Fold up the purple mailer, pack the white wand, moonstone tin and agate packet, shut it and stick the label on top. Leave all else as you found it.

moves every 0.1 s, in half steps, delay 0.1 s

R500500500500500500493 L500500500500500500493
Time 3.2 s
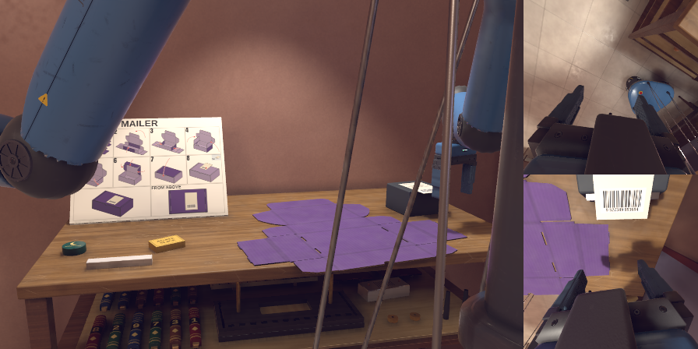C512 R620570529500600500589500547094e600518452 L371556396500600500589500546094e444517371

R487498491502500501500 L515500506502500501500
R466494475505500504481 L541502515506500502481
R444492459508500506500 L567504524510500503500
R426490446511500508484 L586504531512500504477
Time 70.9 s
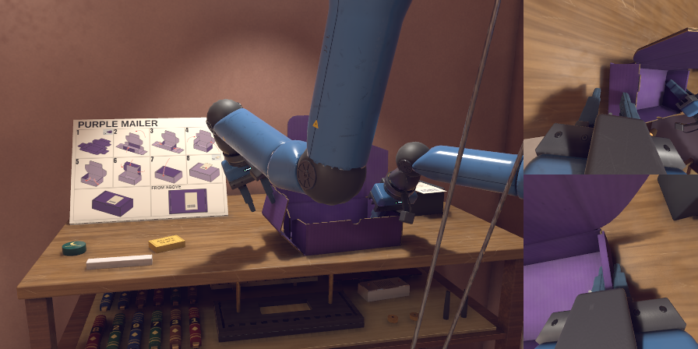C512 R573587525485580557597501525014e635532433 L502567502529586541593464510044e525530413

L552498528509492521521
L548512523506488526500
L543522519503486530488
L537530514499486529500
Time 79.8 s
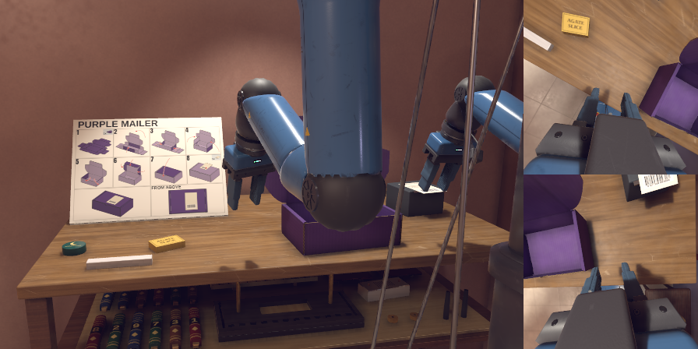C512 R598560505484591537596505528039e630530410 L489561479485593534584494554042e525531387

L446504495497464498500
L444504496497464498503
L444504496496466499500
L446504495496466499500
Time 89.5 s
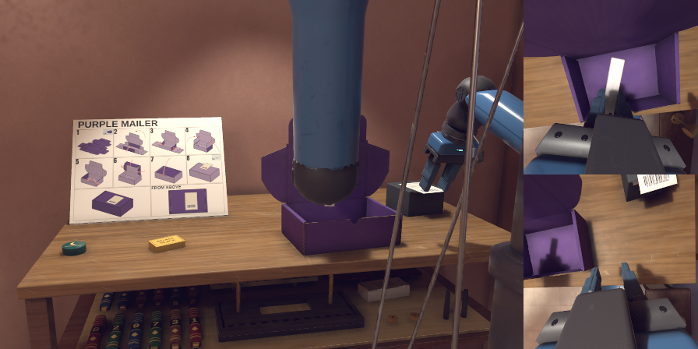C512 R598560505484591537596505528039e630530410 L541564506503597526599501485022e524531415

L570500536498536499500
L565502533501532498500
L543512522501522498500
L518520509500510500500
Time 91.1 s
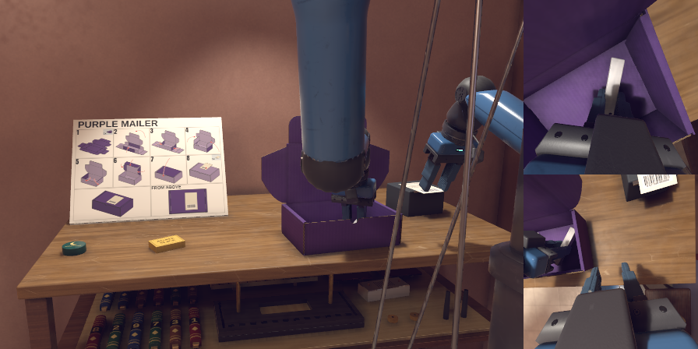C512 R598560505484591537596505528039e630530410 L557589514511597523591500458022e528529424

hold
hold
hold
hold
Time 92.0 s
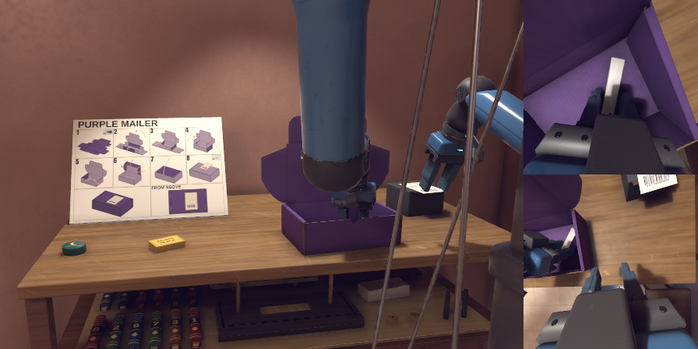C512 R598560505484591537596505528039e630530410 L557589514511597523591500458036e528529424

L498410499
L482408494502498501500
L462420487502494501500
L435452477500488500500
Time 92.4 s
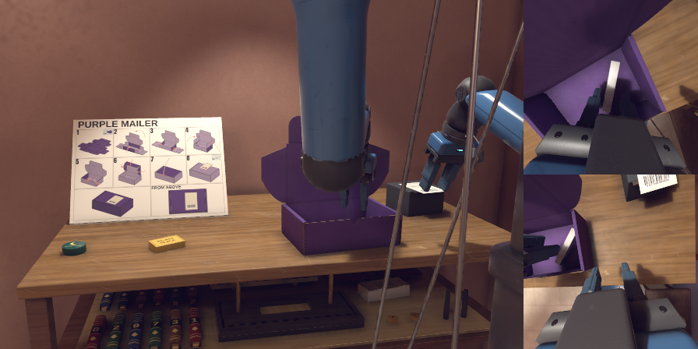C512 R599560505484591537596505528039e630530410 L555571514510597524591501459036e528529424

L412482468500484500500
L402498465500484500500
L402502465502484501500
L402502465502482501500
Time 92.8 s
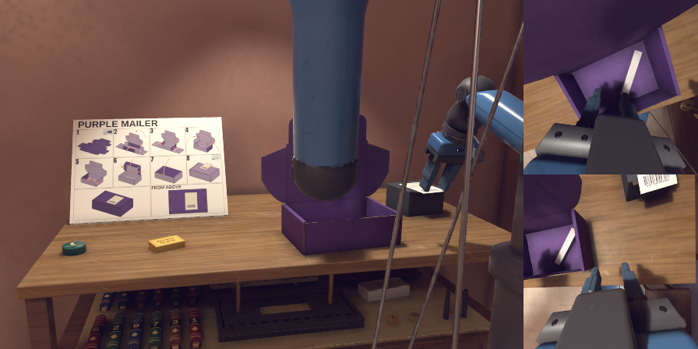C512 R598560505484591537596505528039e630530410 L538564507508596525595500468036e523531417

L402502465502482501500
L402502468502484501500
L400502471502484501503
L400502474502482501500
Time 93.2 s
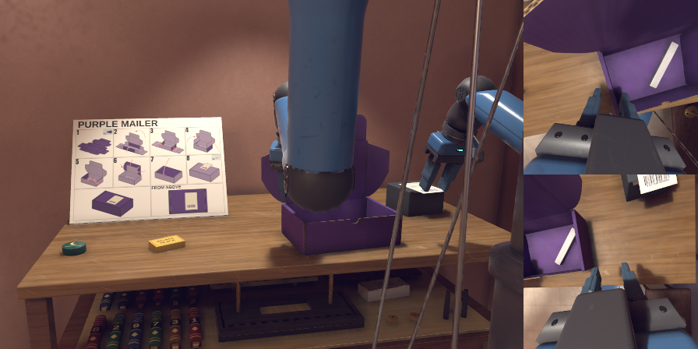C512 R598560505484591537596505528039e630530410 L516565500505596528598501481036e520532408

L399502476502482501506
L397500482502484501500
L397500484502484501503
L398502487502482501500
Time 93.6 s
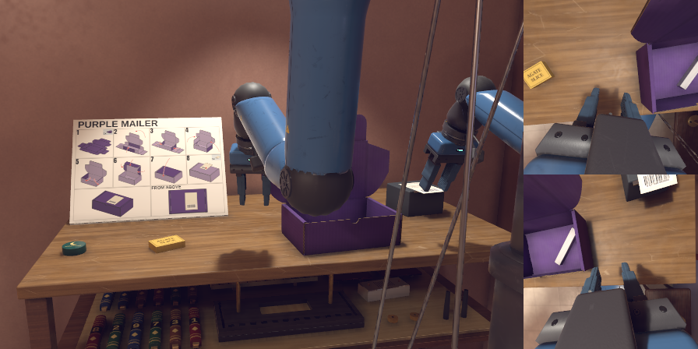C512 R598560505484591537596505528039e630530410 L494565495501595530600501493042e519532405

L395502490502482501504
L396500493502484501500
L396500496502484501506
L394500499502482501500
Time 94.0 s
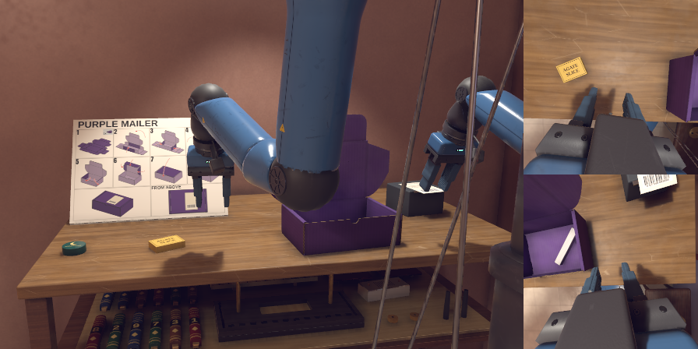C512 R599560505484591537596505528039e630530410 L471565492498595531600501506049e514532410

L396500500502484501505
L396500503502484501500
L398500504500484503506
L398500504500484503500
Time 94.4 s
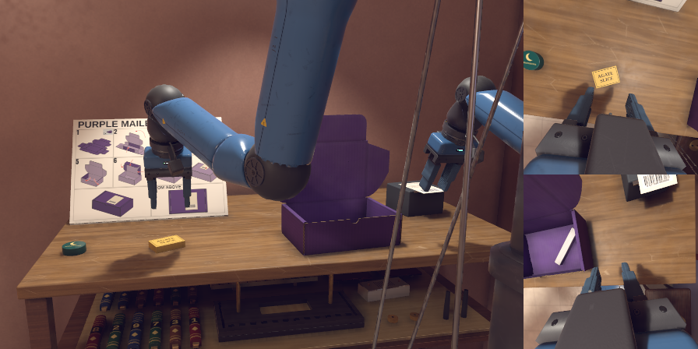C512 R598560505484591537596505528039e630530410 L448565492494595532598500519060e505529417

L396500506502484501505
L398498504502484501500
L398500504502484501504
L400508504502484501500
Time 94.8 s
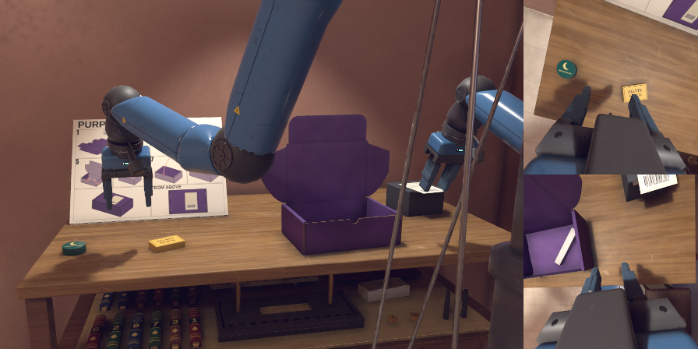C512 R598560505484591537596505528039e630530410 L425565493489594531595501530071e491524424

L406516500502486501500
L418530497
L429542495500496500500
L449540495
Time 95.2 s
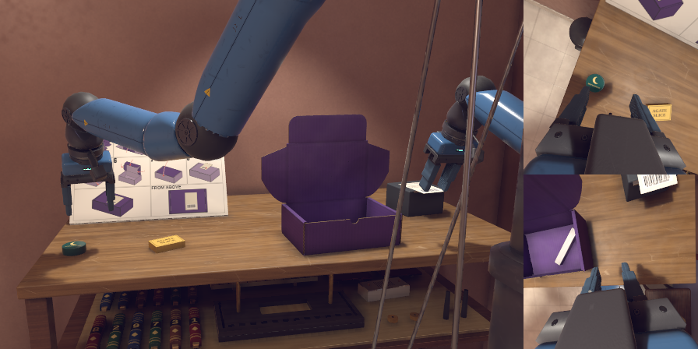C512 R598560505484591537596505528039e630530410 L406568493487594531592500539075e478516429

L468530496
L486516499
hold
hold
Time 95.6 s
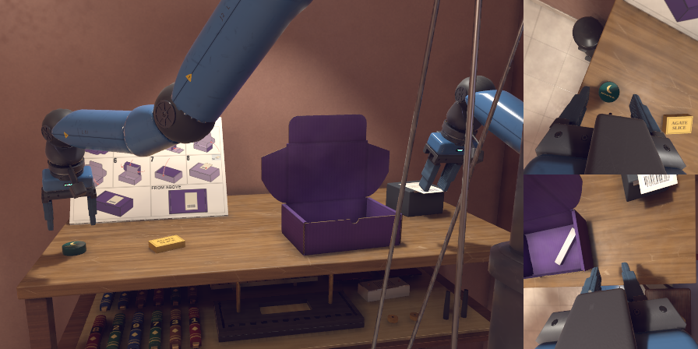C512 R598560505484591537596505528039e630530410 L395576492487594531592500540075e470510432

hold
L500500500
L498518499
L500550497
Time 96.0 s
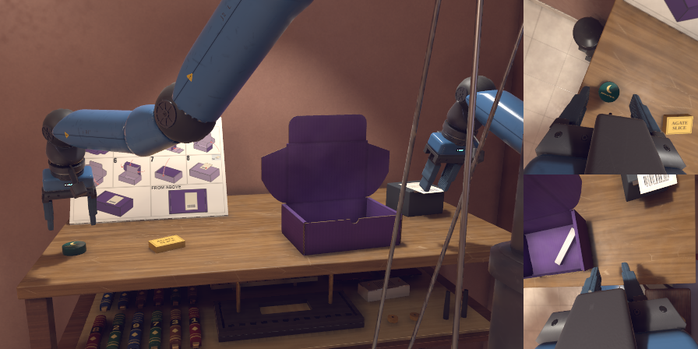C512 R599560505484591537596505528039e630530410 L396576492486594531592500540075e471510432

L501564498
L500556500
L500538500
hold
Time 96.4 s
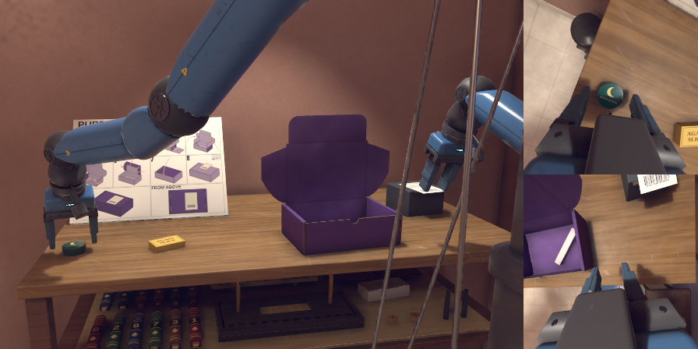C512 R598560505484591537596505528039e630530410 L396588492486594531592500540075e468507433

L501502498
hold
L500498500502500501497
L500498500
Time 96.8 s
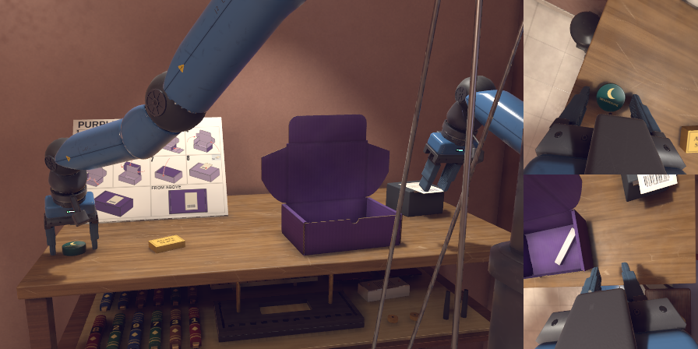C512 R598560505484591537596505528039e630530410 L396590492486594531592500540075e467506434

L500500500500500500500
hold
L500500500500500500497
hold
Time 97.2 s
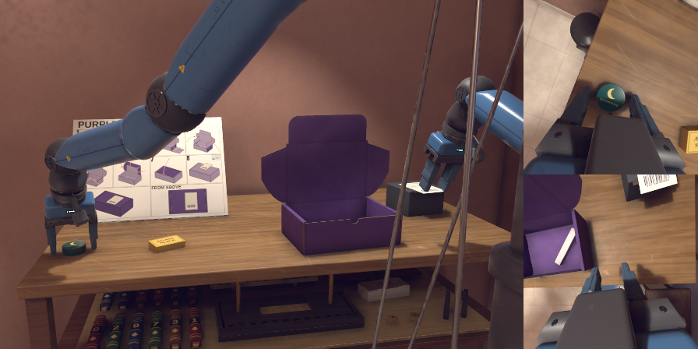C512 R598560505484591537596505528039e630530410 L395590492486594531592500540072e467507434

L501500498500500500497
hold
L500498500500500500497
hold
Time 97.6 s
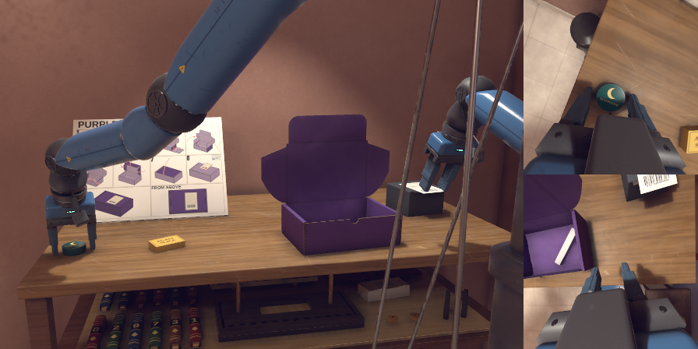C512 R598560505484591537596505528039e630530410 L396590492486594531592500540066e467507434

L500500500500500500497
hold
L500498500500500500497
L500498500
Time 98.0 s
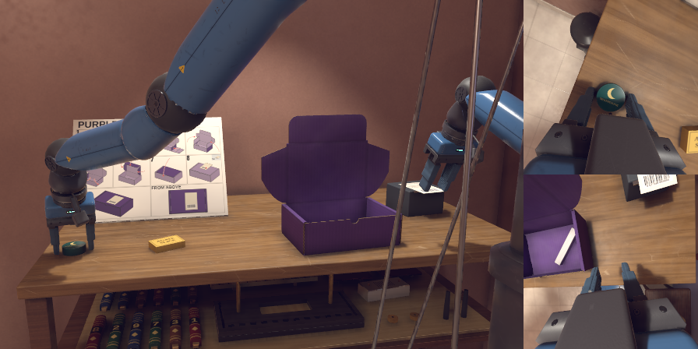C512 R598560505484591537596505528039e630530410 L396590492486594531592500540060e467507434

L500500500500500500497
hold
L500498500500500500497
hold
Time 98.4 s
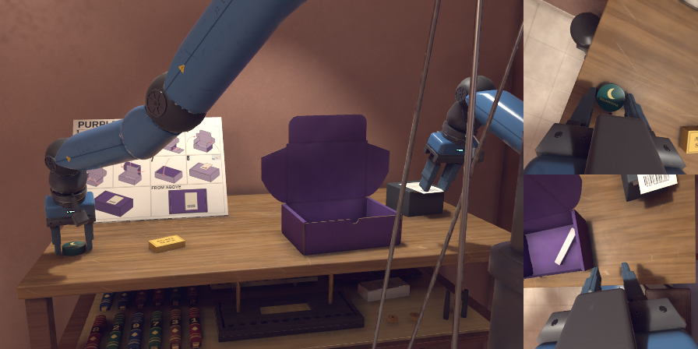C512 R598560505484591537596505528039e630530410 L395590492486594531592500540054e467506434

L501500498500500500497
hold
L500500500500500500497
hold
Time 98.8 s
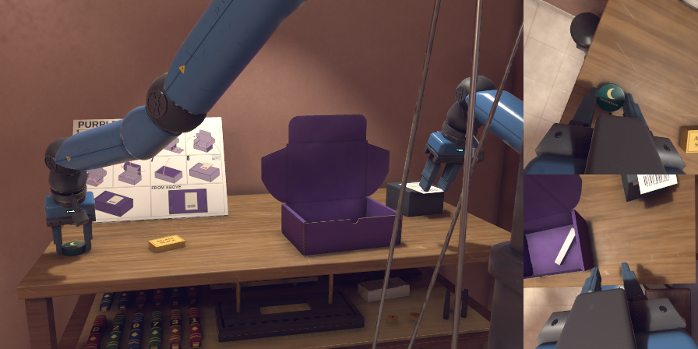C512 R598560505484591537596505528039e630530410 L396590492486594531592500540048e467507434

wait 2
L500482500
L500458500
L503428500
L507406500
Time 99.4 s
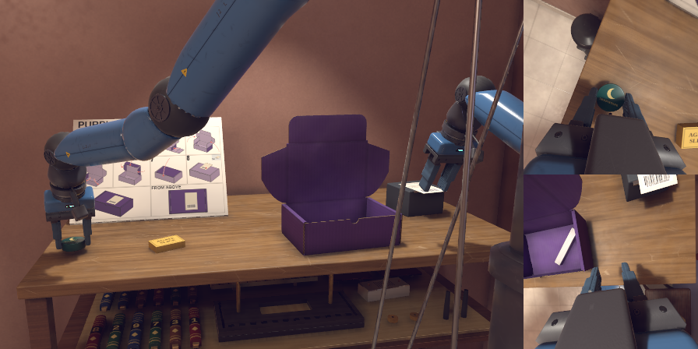C512 R598560505484591537596505528039e630530410 L395586492486594531592500540048e469509433

L528406498
L554420497500502500500
L583450499
L602476500498504499500
